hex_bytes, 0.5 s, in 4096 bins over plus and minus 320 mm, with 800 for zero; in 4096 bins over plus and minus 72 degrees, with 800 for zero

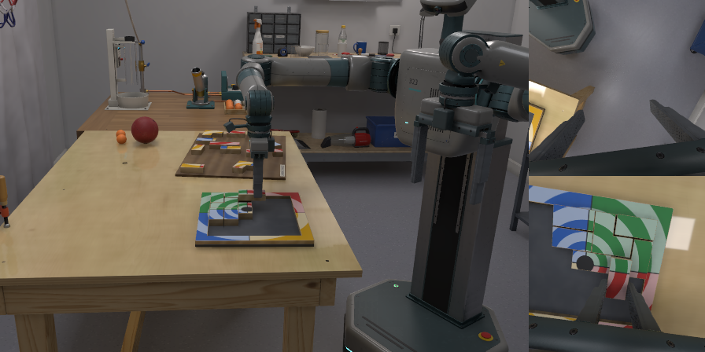R -6 560 1484, 0 100 0, -6 0 100, 38. L 364 361 1005, 0 100 0, 58 0 -81, 128. Base. Camera 620, 1 33 94, 100 -2 0

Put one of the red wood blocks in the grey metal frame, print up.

8058068237FE7FF7F1CC2800800800800800800000800800800
